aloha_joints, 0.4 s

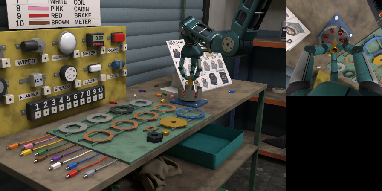R joints 20 16 93 -33 -84 -129, 459 -205 123, 0 -1 -100, -25 97 -1, 16, tips 0 -16 151, 14 8 151, -14 8 151. Torso joints 837. Base. Camera -205 1055 414, 57 -78 -26, -80 -60 1
[0.353, 0.277, 1.619, -0.573, -1.465, -2.246, 0.11, 0.000, -0.016, 0.151, 0.014, 0.008, 0.151, -0.014, 0.008, 0.151, 0.837, 0.000, 0.000, 0.000]

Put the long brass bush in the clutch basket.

[0.353, 0.263, 1.532, -0.581, -1.381, -2.190, 0.01, 0.000, -0.003, 0.145, -0.003, -0.002, 0.141, 0.004, -0.002, 0.141, 0.837, 0.000, 0.000, 0.000]
